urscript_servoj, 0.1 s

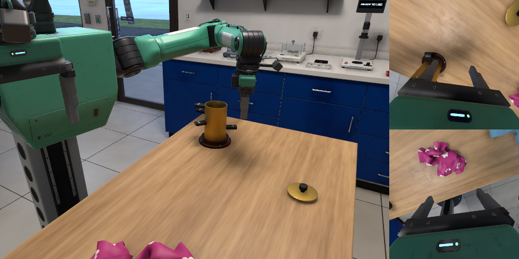R joints 119 47 -89 110 -64 104 -115, 489 -213 329, 0 0 -100, 0 -100 0, 110. L joints 122 76 -114 118 100 -93 74, 466 408 168, -1 0 -100, 55 -83 -1, 80. Torso joints 587. Base. Camera 900 -332 497, -59 68 -43, 75 66 0
servoj([2.0695, 0.8283, -1.5573, 1.9136, -1.1171, 1.8082, -1.9991]) # right
rq_move(0) # right
servoj([2.1218, 1.3264, -1.9937, 2.0619, 1.7451, -1.6182, 1.2997]) # left
rq_move(70) # left
set_torso([0.587])
set_base([0.000, 0.000, 0.0000])

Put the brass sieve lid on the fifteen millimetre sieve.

servoj([2.0373, 1.1955, -1.9862, 1.9211, 1.7367, -1.5347, 1.2748]) # left
set_base([0.000, 0.000, -0.0002])
